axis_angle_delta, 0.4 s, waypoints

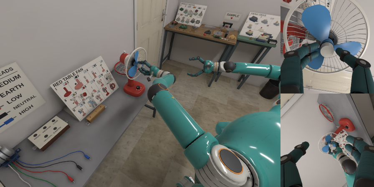R 606 -228 261, 77 58 -28, -55 38 -74, 90, tips 0 -54 145, 12 53 146, -12 53 147. L 766 98 272, 91 42 1, -11 22 97, 41, tips 0 29 145, 12 -28 146, -12 -29 146. Base. Camera 84 492 796, 60 -35 -71, -48 -88 2

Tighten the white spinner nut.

right position: 0.0 0.0 -0.1; gripper: 9.0; thumb: 0.0 0.0 0.0; index: 0.0 0.0 0.0; middle: 0.0 0.0 0.0
left position: -0.1 0.1 -0.1; rotation: -0.91 -0.42 0.00 53.6; gripper: 4.1; thumb: 0.0 0.0 0.0; index: 0.0 0.0 0.0; middle: 0.0 0.0 0.0
base: 0.0 0.0 0.0
